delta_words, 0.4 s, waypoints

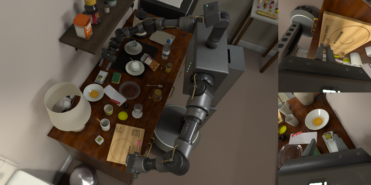R -209 1311 1014, -42 68 -60, -82 0 57, 60. L 58 1365 336, 10 85 51, -98 -1 20, 11. Base. Camera 1458, 5 86 51, 100 -6 0

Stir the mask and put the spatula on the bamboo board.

R right 0 L right 0 tipaway 0 close 10 B500500500
